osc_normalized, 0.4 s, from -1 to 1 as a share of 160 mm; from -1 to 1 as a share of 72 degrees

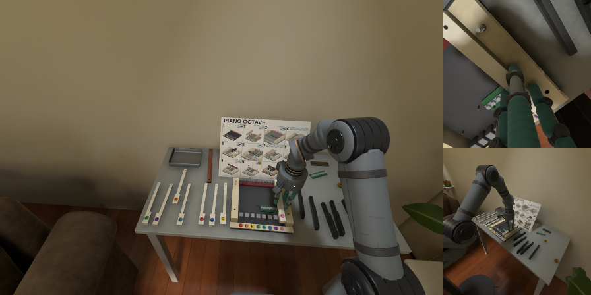R 526 -40 63, 0 1 -100, -1 -100 -1, 33. Base. Camera 24 176 800, 74 6 -67, 8 -100 0

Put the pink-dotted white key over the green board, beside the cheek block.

[0.001, 0.000, -0.007, 0.000, 0.000, 0.000, 0.24, 0.000, 0.000, 0.000]
